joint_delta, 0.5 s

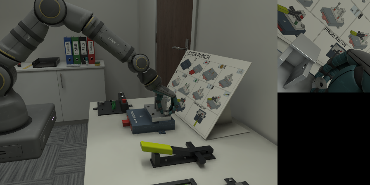R joints -11 37 -10 93 -9 15 23, 608 20 71, -1 2 -100, 98 -18 -1, 15, tips 13 25 104, 20 51 105, 5 54 105. Torso joints 502. Base. Camera 365 -678 385, 18 93 -31, 98 -20 -1

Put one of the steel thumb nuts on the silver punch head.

R266580250450518614813485t502511497i499493498m500492497 B500500500
